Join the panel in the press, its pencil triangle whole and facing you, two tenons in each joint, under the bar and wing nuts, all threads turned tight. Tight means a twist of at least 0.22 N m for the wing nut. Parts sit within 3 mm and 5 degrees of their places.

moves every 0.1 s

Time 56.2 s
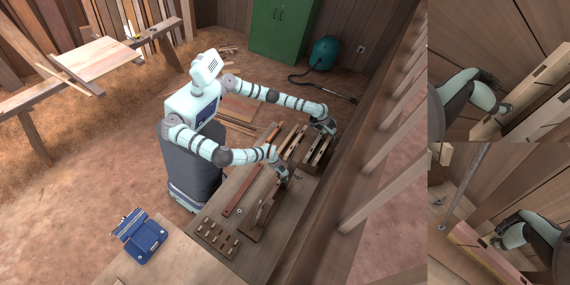C550 R592776419500600500582499442006t512531604i517549605m504549605e509704402 L672771484509599493420512559041t513487605i518434605m503434605e589736542

R498498500
L497498500
L496497499
L496497499
hold
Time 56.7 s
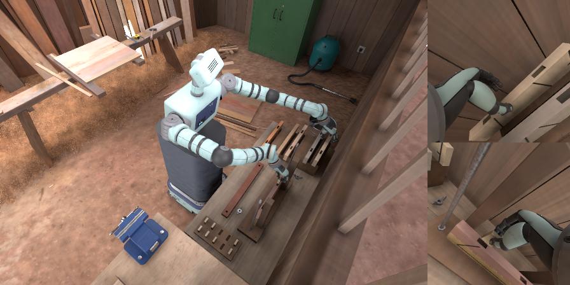C550 R592776419500600500582499442006t512531604i517549605m504549605e509704402 L672771484509599493420512559041t513487605i518434605m503434605e589736543

hold
R498505500498501500500 L498505500
R497510500497501500500 L498513499
R498507500498501500500 L498515499
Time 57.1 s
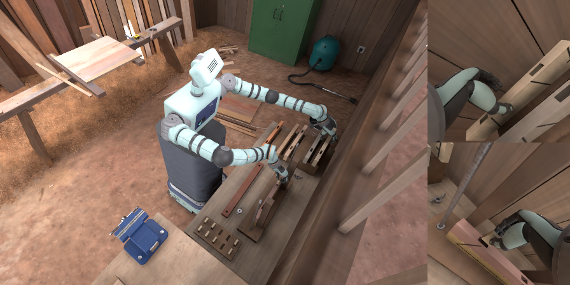C550 R591779419500600497581498441006t512531604i517549605m504549605e510705403 L672774484509599493420512559041t513487605i518434605m503434605e589737542

R498502500 L498514500
L498513500
L498511500500500499500
L497506500
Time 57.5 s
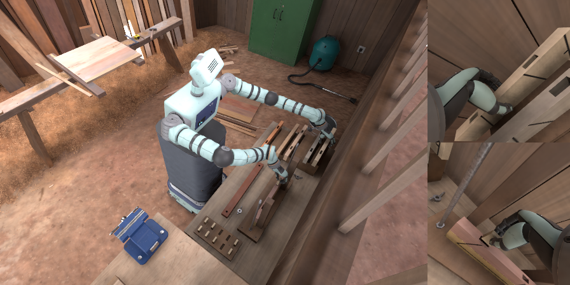C550 R591780419500600497581498441006t512531604i517549605m504549605e510706403 L672781484510599493420512559041t513487605i518434605m503434605e588740541

hold
L498498500
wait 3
R498499500
R497499499
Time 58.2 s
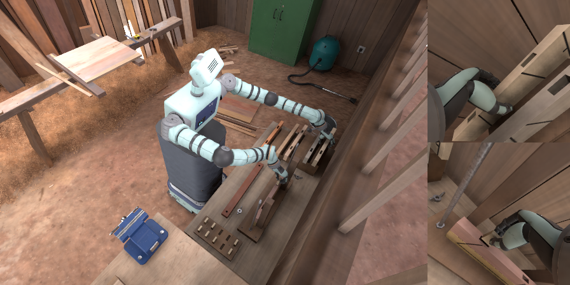C550 R591780419500600497581498441006t512531604i517549605m504549605e510706403 L672781484510599493420512559041t513487605i518434605m503434605e588740541

hold
hold
hold
Lt502485500i500505500m500505500
Lt502483500
